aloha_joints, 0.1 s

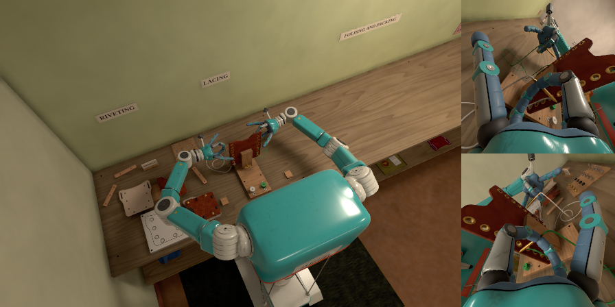R joints 47 28 -28 61 -56 75 -82, 538 -81 170, -9 99 -14, -1 -14 -99, 0, tips 0 -6 111, 79 0 120, 0 7 111, -79 0 120. L joints 56 45 -61 72 -21 52 -96, 540 91 169, 4 -99 -15, 0 -15 99, 0, tips 0 5 111, 87 0 116, 0 -7 112, -79 0 120. Torso joints 521. Base. Camera -244 330 1379, 51 -17 -84, -40 -92 -5
[0.970, 0.781, -1.062, 1.253, -0.369, 0.903, -1.682, 0.00, 0.000, 0.005, 0.111, 0.087, 0.000, 0.116, 0.000, -0.007, 0.112, -0.079, 0.000, 0.120, 0.825, 0.485, -0.496, 1.073, -0.973, 1.301, -1.423, 0.00, 0.000, -0.006, 0.111, 0.079, 0.000, 0.120, 0.000, 0.007, 0.111, -0.079, 0.000, 0.120, 0.521, 0.000, 0.000, 0.000]

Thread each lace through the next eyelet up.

[0.976, 0.760, -1.068, 1.260, -0.379, 0.876, -1.676, 0.00, 0.000, 0.003, 0.109, 0.087, 0.000, 0.116, 0.000, -0.001, 0.107, -0.080, 0.000, 0.120, 0.832, 0.465, -0.507, 1.075, -0.983, 1.277, -1.416, 0.00, 0.000, -0.002, 0.108, 0.079, 0.000, 0.120, 0.000, 0.001, 0.107, -0.079, 0.000, 0.120, 0.521, 0.000, 0.000, 0.000]
